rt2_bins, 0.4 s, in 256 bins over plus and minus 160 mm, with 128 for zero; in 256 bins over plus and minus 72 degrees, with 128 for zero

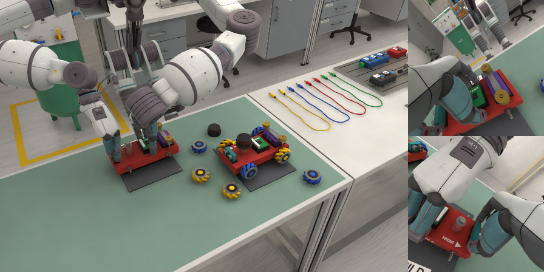R 567 -330 86, 3 -1 -100, 100 -1 3, 25, tips 22 26 153, 24 87 155, 9 56 79. L 568 -215 76, -1 0 -100, 100 -2 -1, 66, tips 22 -15 152, 34 -102 155, 9 -101 154. Base. Camera 1369 -454 780, -67 38 -64, 50 86 -1

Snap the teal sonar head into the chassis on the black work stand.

0 128 126 126 137 127 127 233 129 128 128 128 128 128 128 128 128 128 128 128 128 128 128 109 128 128 129 128 128 128 128 128 128 128 128 128
